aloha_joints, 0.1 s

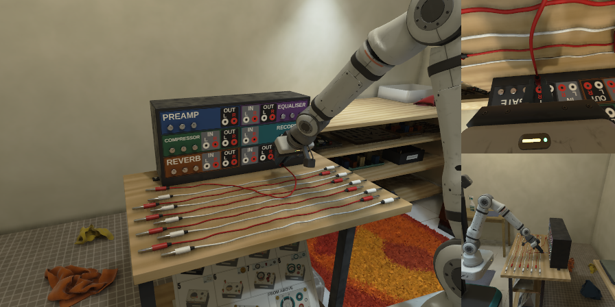R joints -8 14 119 -27 5 30, 655 77 61, 65 6 -76, -9 100 1, 11. Torso joints 300. Base. Camera -156 487 422, 90 -27 -35, -29 -96 -1
[-0.147, 0.252, 2.081, -0.469, 0.085, 0.516, 0.10, 0.300, 0.000, 0.000, 0.000]

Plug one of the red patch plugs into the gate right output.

[-0.145, 0.255, 2.079, -0.464, 0.078, 0.509, 0.00, 0.300, 0.000, 0.000, 0.000]
